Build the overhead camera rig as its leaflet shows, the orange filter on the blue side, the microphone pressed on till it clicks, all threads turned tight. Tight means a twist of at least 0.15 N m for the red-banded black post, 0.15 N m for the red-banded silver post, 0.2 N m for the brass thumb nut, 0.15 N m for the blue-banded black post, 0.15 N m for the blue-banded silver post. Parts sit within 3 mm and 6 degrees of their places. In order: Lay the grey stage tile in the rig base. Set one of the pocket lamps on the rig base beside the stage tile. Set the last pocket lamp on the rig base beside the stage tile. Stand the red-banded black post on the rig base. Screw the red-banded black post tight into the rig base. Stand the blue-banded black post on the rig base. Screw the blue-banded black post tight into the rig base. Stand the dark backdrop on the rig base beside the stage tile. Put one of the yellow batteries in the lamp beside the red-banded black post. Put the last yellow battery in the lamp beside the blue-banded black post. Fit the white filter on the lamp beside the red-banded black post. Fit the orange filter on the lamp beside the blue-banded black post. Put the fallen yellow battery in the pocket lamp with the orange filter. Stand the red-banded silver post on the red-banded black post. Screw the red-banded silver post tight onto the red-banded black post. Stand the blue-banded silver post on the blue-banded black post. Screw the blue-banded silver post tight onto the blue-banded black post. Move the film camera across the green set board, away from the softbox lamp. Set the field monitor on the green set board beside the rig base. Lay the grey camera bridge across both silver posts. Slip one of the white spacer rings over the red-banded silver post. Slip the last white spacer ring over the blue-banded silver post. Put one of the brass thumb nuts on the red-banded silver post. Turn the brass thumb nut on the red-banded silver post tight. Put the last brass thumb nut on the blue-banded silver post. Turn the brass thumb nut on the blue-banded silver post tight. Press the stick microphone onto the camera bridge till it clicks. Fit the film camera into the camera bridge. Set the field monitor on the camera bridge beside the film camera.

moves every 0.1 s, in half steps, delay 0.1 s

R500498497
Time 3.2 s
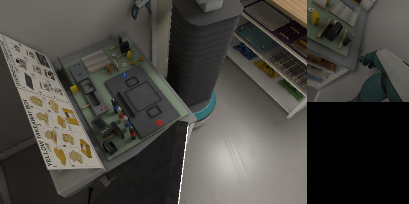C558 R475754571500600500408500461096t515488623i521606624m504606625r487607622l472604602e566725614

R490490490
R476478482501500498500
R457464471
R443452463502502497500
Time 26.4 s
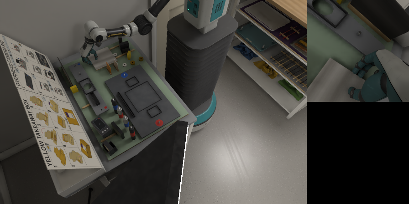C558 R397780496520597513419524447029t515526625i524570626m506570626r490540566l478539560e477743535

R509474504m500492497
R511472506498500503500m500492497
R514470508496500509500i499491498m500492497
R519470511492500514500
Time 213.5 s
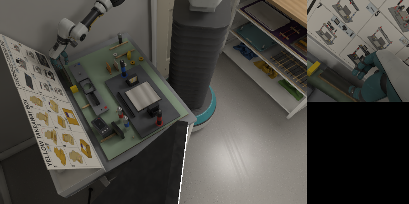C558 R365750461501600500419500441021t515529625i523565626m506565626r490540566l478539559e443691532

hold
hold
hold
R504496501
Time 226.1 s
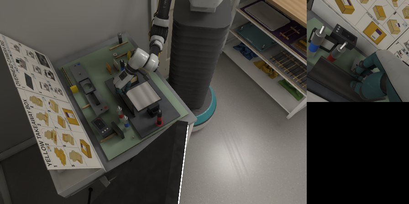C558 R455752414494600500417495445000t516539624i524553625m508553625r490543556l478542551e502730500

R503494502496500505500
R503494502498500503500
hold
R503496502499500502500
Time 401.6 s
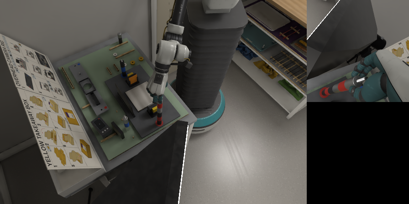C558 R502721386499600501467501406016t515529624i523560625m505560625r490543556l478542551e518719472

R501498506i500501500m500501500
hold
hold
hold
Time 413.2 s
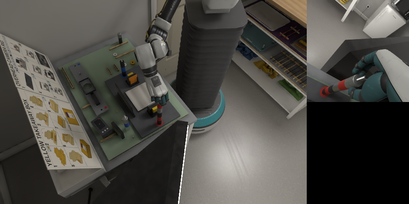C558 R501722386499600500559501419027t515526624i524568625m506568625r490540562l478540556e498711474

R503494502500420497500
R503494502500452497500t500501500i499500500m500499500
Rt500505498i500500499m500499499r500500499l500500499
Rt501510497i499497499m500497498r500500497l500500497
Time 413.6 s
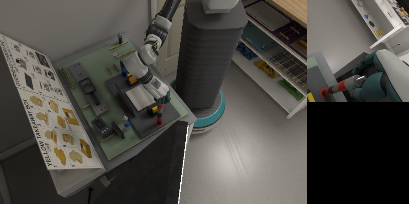C558 R502721386500600500590500457022t515528625i523565625m506565625r490540566l479539560e498702465

R502496504500500500500t501513496i500495499m500495498
Rr500500497l501500497
R503496502500502500500i499495499r500500497
R503496502500514500500t501511497r500500497l501501498
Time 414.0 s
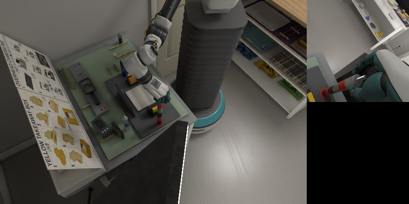C558 R501721386501600500591499458018t515530624i524564625m506564624r490540562l479539556e498701464

R503496502499532502500r500500497l500500498
R503496502500566503500l500500498
R503496502502598501500r500501497l500500498
R503496502500616500500
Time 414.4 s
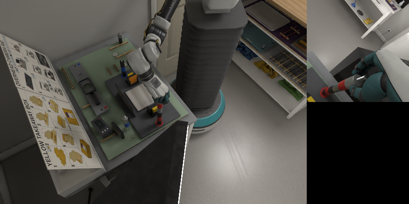C558 R501721386500600500573501432018t515530624i523564625m507563624r490540559l479540553e496705469

R504496501500622500500
R503496500500618500500r499501499l500501499
R503496500500614500500
R503496500499612502500
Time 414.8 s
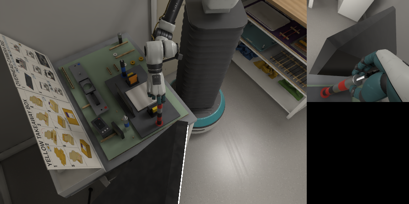C558 R501721386501600500501500400018t515530624i523564625m507563624r490541557l479541552e505717475

R502496501502614501500t502512497r500501499l500501499
R502496501502618501500
R503496500503620502500
R503496500503612502500
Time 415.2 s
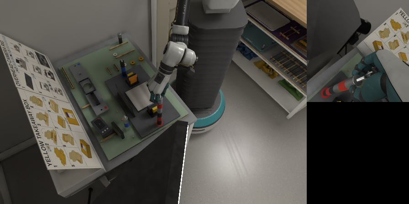C558 R501721386501600499429500430018t515530624i523563625m507563624r490542556l478542551e526719470

R502496501503596502500t502511497r500501500
R502496501502546501500t501505499i500498500m500498500
R502496501502482501500t501500500i500501500m500501500r500499500
R500496503500428500500t500498500i500503500m500502500r500499500
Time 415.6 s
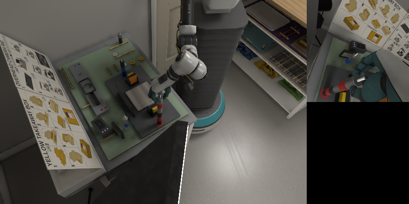C558 R502721386500600500404500472019t514529624i523564625m507564625r490543556l478542551e536713462

R500496503500396500500t500497500i500503500m500503500
R500496503500384500500
R503496502500380500500
R503498502500382500500
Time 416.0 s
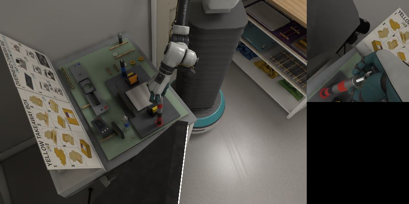C558 R501721386500600500444500417026t514526624i523566625m507567625r490542556l478542551e527719469

R503498502500386500500
R503496502500386500500i500501500m500501500r500500503l500498504
R505496504501382498500r500499503l500499503
R503496502501380498500t501499500i500501500r500499507l501498506
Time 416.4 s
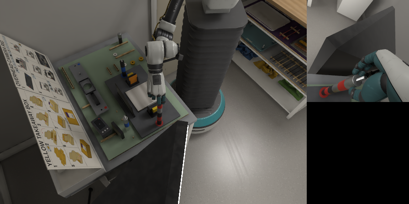C558 R501722386499600500520500402026t514526624i523567625m507567625r490542558l478540553e506717475

R502496501501378498500r500499505l501499504
R502494501500388497500t500505500i500495500m500496500r500499506l501499505
R504494501498416496500t500505500
R505496504500456497500m500496500r500500502
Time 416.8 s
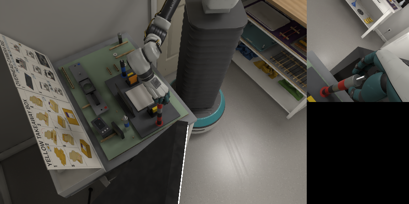C558 R501722386499600500583501444023t515528624i523565625m507566625r490540565l479539559e497705469

R505496504500498500500t500503499i500499499m500500499
R502496504500538500500t500508498i500498499m500498499r500501498l500501498
R500498503500580500500t501513496i500496498m499496498r500500497l501500497
R503498502500608500500r500500497l501500497
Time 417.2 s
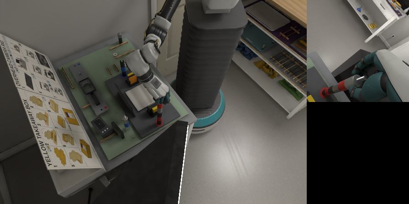C558 R501722386500600500580500440019t514529624i524564625m507564624r490541565l479539559e497704467

R503496502500618500500i499494499m500496499r500500497l501500497
R504496501500620500500r500500497
R504496498500616500500m500495499r500500497l500500498
R504496501500614500500r500500497l500500498
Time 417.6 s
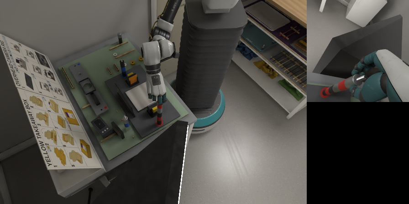C558 R501722386501600500512500401018t514530624i524563625m506563624r490540561l479539555e502715476

R503496500502614501500
R503498500502616501500t504512497m500497498r500501497l500501498
R504496501503618502500
R504496501503616502500
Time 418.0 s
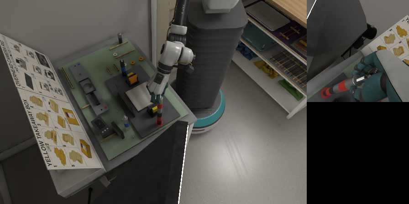C558 R501722386501600499438500421018t514529624i524562625m506562624r491541558l479540553e524720471

R503496500503604502500r499501499l500501499
R503496500502580501500t503509498i499496499m500497499
R502496501502522501500t501503500i500499500m500499500r500501500
R502496501502460501500t500499500i500501500m500501500r501499500l500499501
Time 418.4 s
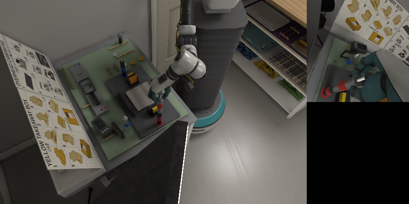C558 R502722386500600499403500474018t514529624i524563625m506563624r490542557l478541552e536713462

R502496501502412501500t500497500i500503500m500503500
R503498502500390500500i500503500m500503500
R502496504500382500500
R502496504500382500500
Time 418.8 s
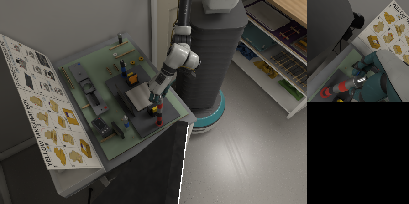C558 R502722386500600500435500424025t514526624i524566625m506566624r491541557l478540552e530718468

R503496502500384500500t501500500i500502500r500499502l501500502
R503496502500386500500m500501500l501499503
R503496502500386500500r499501504l500499504
R503496502500382497500t500499500m500501501r499500504l500499504
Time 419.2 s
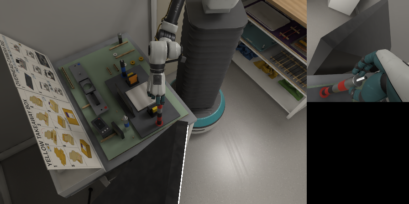C558 R501722386499600500508500400026t514526624i524568625m506567624r491540559l479539555e509718475

R503496502500378497500t500499500m500501501r500499503l500500503
R502494501500378497500t500502500i500497500m500499501r500500505l500500503
R502494501500400497500t501504500i500495500m500495500
R503494502500430497500
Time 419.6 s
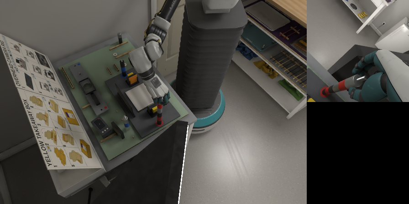C558 R501722386499600500578500438025t515527624i524566625m506567625r490540565l478539559e497707471

R505496504498464499500t500499500i500499500m500499500
R502494504500486500500t500504499i499498499m500499499r500500499l501500499
Rt500510498i499496499m500497499r500500497l501500497
R502496501500500500500t501513497i499495498m500496498
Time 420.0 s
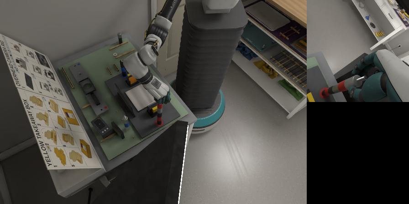C558 R502722386500600500591500458020t515528624i523563625m506564625r490540565l479539559e498702465

Rt501511497m500496498r500500497l501500497
Rt501512497i499493498m500494498r500500497
R503496502500504500500r500500497l501500498
R503496502500518500500r500500497l500500498
R502496501500542500500t500512497r500500497l500500498
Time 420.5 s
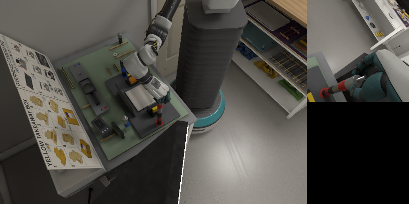C558 R502722386500600500590500457018t516529624i523562625m506562625r491540561l479539555e498702464

R502496501502578501500
R503498502502606501500i500495499r499501498l500501498
R503498502499618502500
R503498502497618500500
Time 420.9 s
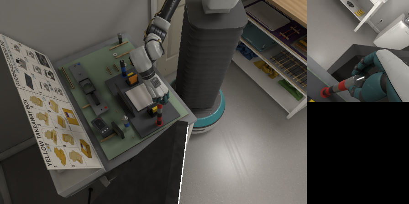C558 R501722386500600501560501420018t515529624i524562625m506563625r490540558l479539553e497709473

R502498501500616500500t502512497r500501499l500501499
R503498500500614500500
R503498500502614501500
R502498501502616501500r500502499l500501499
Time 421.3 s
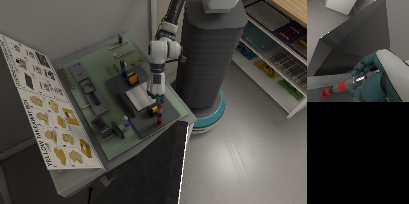C558 R501722386501600499485500401018t515529624i524562625m506563625r490541557l478541551e512719474

R502498501503618500500
R502496501502618501500
R503496502503606502500t503511497m500495498
R503496502503586502500t502509498i499496499m500496499
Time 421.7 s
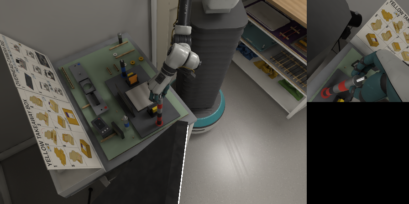C558 R501722386501600499418500442018t514529624i524562625m506563625r490543556l478542551e532717466

R503496502502528501500t501503499i500499499m500499499
R503496502500466500500t500499500i500501500m500501500
R502498504500414500500t500497500i500503500m500503500
R500498503500392500500t499496500i500504500m500504500
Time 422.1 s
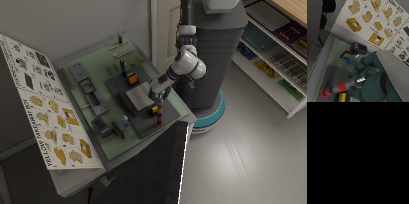C558 R502722386500600500407500463020t515528624i524563625m507564625r490543556l478542551e535714463

R502496501500382500500
R503496500500382500500t500499500i500503500r500499502l500499501
R504496501500384500500m500501500r500498506l501498505
R503496502500386500500r500499504l500499504
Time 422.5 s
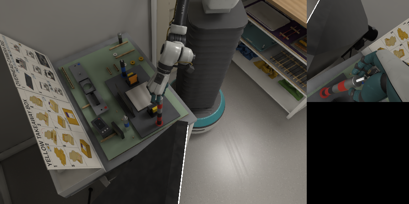C558 R501722386500600500458500409027t514525624i524567625m507567625r490543556l478542551e521720472

R505496504500386497500r500497504l500500504
R504496505500382497500r500498504l501499504
R502496504500380497500l501499504
R500494503500380497500t500501500r500501504l501499503
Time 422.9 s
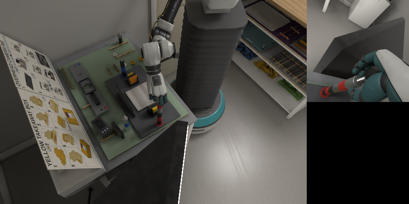C558 R502722386499600500536501407028t515525624i524568625m507568625r490539563l478540557e500714475

R503494500500398497500t500505500i499496500m500496500
R503494500500426497500
R504498501498468499500t500505500i500496500m500496500
R503496502500508500500t501503499i500501500m500501500r500500499
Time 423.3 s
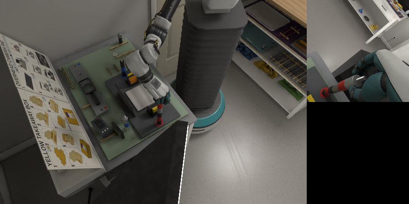C558 R502722386500600500587500451022t515528624i523565625m507565625r490540566l479539560e498703466

R502498504500552500500t501507498i500499499m500499499r500500497l500500498
R502498504502590501500t501512496i499497498m499497498
R503498502500614500500i499496499r500500497l501500497
R506496502500622500500t502511497i499494499m500496499r500500497
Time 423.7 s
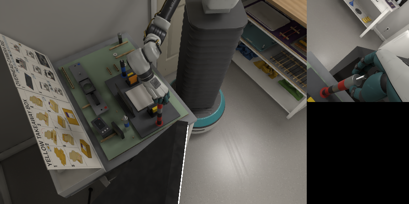C558 R501722386500600501570501429019t514530624i524565625m506564624r490540564l479539558e496707471

R507496500499620502500t503510498r500500497l501501497
R506496499499616502500r500500497
R504496498499614502500r500500497l500500498
R503496500500616500500t504511497r500500497l500500498
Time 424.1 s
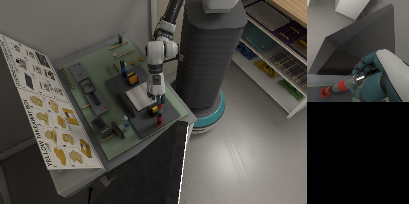C558 R501722386500600500497500400018t513530624i523564625m506563624r491540560l479540555e509718475

R504496501500618500500
R503496500502620501500
R504496498500616503500r499501499l500501499
R504496498500602503500
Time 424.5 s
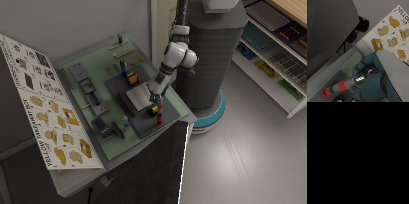C558 R501722386501600500427501432018t513530624i523563625m506562624r491540558l479540553e529718468

R503496500500566503500t503507498i500497499m500499499
R503496500502504501500t501501500i500499500m500499500r501499500l500499500
R503496500500444500500t501498500i500502500m500501500
R502496501500404500500t501497500i500503500m500503500
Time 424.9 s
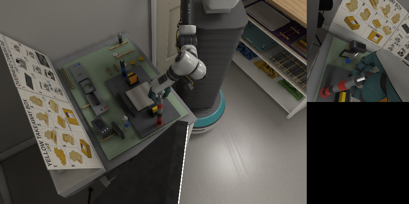C558 R502722386500600500405500469019t513529624i524564625m506563624r490540557l479541552e536713462

R502496501499388502500i500503500l501500501
R500494503499384502500t500499500i500501500
R502494504498384499500
R502494504498386499500
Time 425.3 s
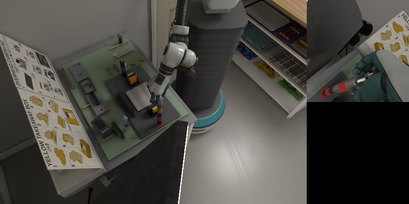C558 R502722386500600500448500414025t513526624i524566625m506566624r491540557l479540553e524720471

R503496502498388499500
R503496502500386500500i500501500m500501500r500500502l500500502
R502496501501382498500t501500500l500499502
R502494501501380498500m500502501r499501504l500498503
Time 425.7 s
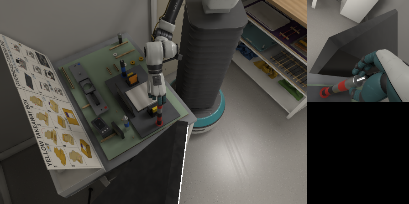C558 R502722386499600500524501403025t513526624i524566625m506566624r491540558l479540553e503715475

R502494501500384497500t501504500i500497500m500497501r499501507l500499505
R502494501500408497500
R503494502500440497500i500497500m500496500l500501503
R503494502498472499500t501502500i500501500m500500499l500501501
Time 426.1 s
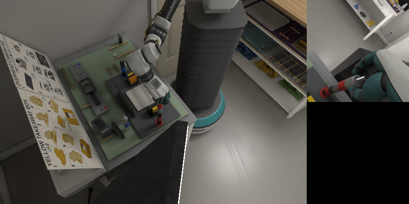C558 R501722386500600500584500446022t515528624i524565625m506565625r490540565l479538559e497704467

Rt501507499i500499500m500499499r500500498l500501499
R502496504t501512497i499497499m500497498r500500497l501500497
R503496502500500500500i499496499m500496499r500500497l501500497
Rt501512497i499495499m500495499r500500497
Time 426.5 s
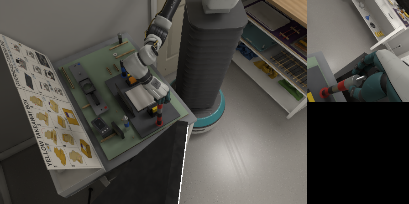C558 R501722386500600500590500457019t515529624i524564625m506563624r490541564l479539558e498701464

Rr500500497l501500498
R503496502500508500500r500500497l500500498
R503496502500524500500r500500497l500500498
R502498501502552501500l500500498
